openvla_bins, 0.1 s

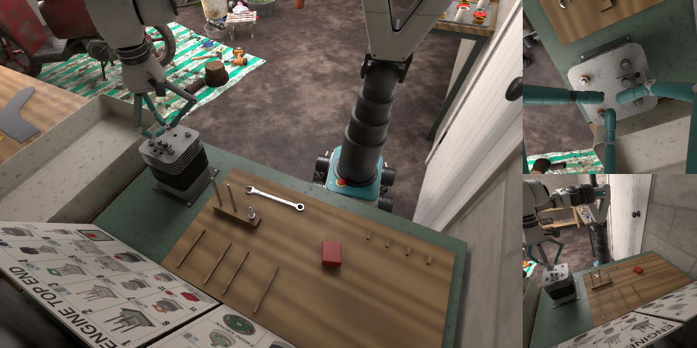R -228 -99 713, 7 62 78, -98 17 -5, 17, tips 0 -15 167, 13 8 167, -13 8 167. Base. Camera 662, -7 -62 -78

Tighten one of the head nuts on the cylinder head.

125 129 128 127 119 116 26 128 128 128 128 128 128 128 128 128 128 128 128
